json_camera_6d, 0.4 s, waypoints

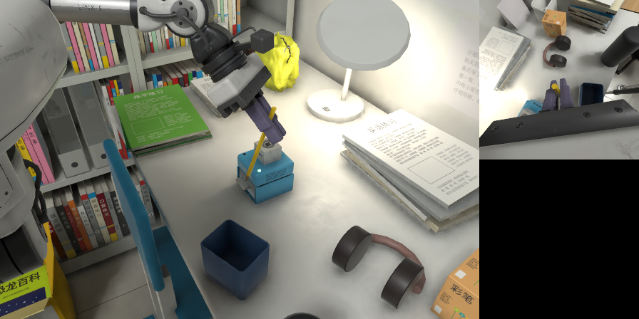R 58 -42 616, 58 76 27, -39 56 -73, 6. Camera 614, -2 -78 -62
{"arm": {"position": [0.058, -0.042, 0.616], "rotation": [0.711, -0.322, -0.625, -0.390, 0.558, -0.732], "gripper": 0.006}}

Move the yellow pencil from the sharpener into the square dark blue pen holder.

{"arm": {"position": [0.028, 0.047, 0.566], "rotation": [0.699, -0.270, -0.662, -0.481, 0.507, -0.715], "gripper": 0.000}}
